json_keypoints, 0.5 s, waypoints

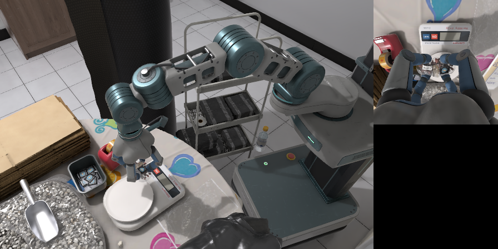R 730 52 114, 0 0 -100, 41 91 0, 34, tips 0 -27 156, 27 0 155, 0 26 156, -26 0 155. Camera 726 522 824, -19 -62 -76, -96 29 -1
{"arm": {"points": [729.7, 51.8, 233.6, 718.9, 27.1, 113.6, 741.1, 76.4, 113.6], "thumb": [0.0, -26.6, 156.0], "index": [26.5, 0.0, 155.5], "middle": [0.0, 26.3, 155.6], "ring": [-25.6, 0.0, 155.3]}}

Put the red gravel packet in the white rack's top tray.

{"arm": {"points": [655.7, -124.0, 233.9, 645.9, -140.1, 113.8, 666.9, -107.2, 114.0], "thumb": [0.0, -19.8, 153.4], "index": [15.8, 0.0, 151.3], "middle": [0.0, 15.6, 151.4], "ring": [-15.9, 0.0, 151.3]}}
